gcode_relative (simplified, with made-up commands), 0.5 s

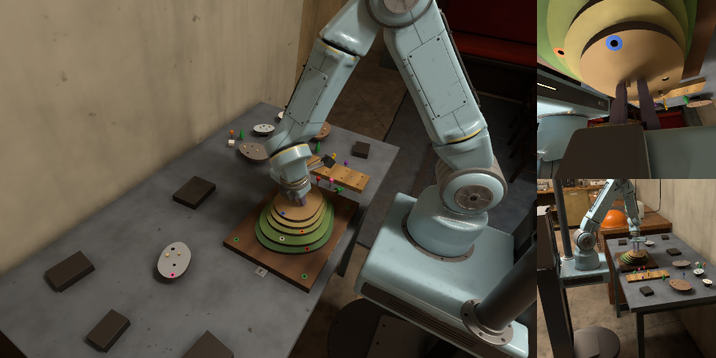R 381 110 885, -11 -34 -94, 95 -30 0, 14. Base. Camera 165 674 1445, 37 -67 -64, -85 -52 5

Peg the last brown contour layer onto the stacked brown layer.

G91 G1 X0.9 Y-11.7 Z19.3 A0.4 B-0.1 C-4.2 S17.0
